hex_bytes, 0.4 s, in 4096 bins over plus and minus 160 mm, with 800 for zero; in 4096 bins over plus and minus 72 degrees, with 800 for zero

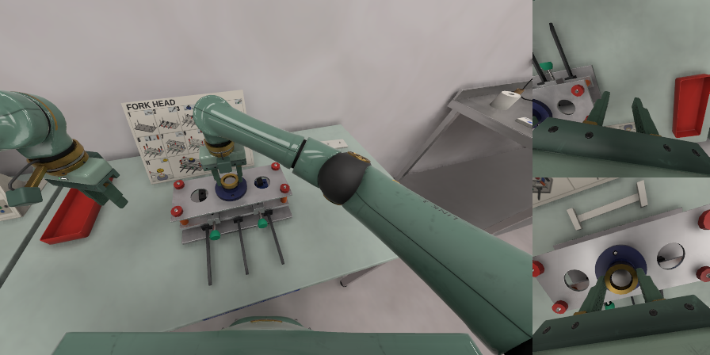R -110 405 347, 0 100 2, 98 -1 22, 52. L -362 348 233, 0 100 -1, -99 0 15, 40. Base. Head 0 49. Camera 553, 0 75 66, 100 0 0

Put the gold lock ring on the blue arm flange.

8038008027FB7F3D489DC800800800800800800A25800800800800800
